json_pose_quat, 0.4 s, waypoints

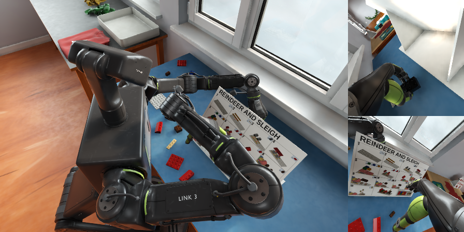R 295 12 258, 0 0 -100, 100 0 0, 96, tips 15 -12 123, 21 106 124, 4 106 125, -13 107 122, -28 104 102. L 582 220 51, 1 0 -100, -26 97 0, 26, tips 15 -26 124, 23 -67 125, 6 -67 125, -10 -40 61, -21 -39 55. Base. Camera 169 -403 875, 3 66 -75, 100 -8 -2
{"right": {"position": [0.295, 0.012, 0.258], "rotation": [0.000, 0.707, 0.707, -0.001], "gripper": 0.096, "thumb": [0.015, -0.012, 0.123], "index": [0.021, 0.106, 0.124], "middle": [0.004, 0.106, 0.125], "ring": [-0.013, 0.107, 0.122], "little": [-0.028, 0.104, 0.102]}, "left": {"position": [0.582, 0.220, 0.051], "rotation": [0.003, -0.132, 0.991, 0.000], "gripper": 0.026, "thumb": [0.015, -0.026, 0.124], "index": [0.023, -0.067, 0.125], "middle": [0.006, -0.067, 0.125], "ring": [-0.010, -0.040, 0.061], "little": [-0.021, -0.039, 0.055]}, "base": [0.000, 0.000, 0.000]}

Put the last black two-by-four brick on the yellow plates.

{"left": {"position": [0.582, 0.220, 0.057], "rotation": [0.002, -0.131, 0.991, 0.000], "gripper": 0.012, "thumb": [0.017, -0.050, 0.116], "index": [0.022, -0.054, 0.122], "middle": [0.005, -0.054, 0.121], "ring": [-0.010, -0.040, 0.058], "little": [-0.021, -0.040, 0.052]}}
